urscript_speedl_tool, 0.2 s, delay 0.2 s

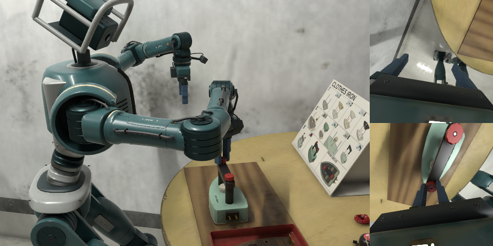R 92 540 1147, 0 100 0, -77 0 -64, 24. L -22 458 1538, 0 100 1, 10 1 -99, 110. Base. Camera 1467, -1 35 94, 100 4 0

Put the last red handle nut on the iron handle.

speedl(in_tool([0.000, 0.000, 0.000, 0.00, 0.00, 0.02]), a=5) # right
rq_move(176) # right
speedl(in_tool([0.000, 0.000, 0.000, 0.00, 0.00, 0.00]), a=5) # left
rq_move(0) # left
set_base([0.000, 0.000, 0.00])
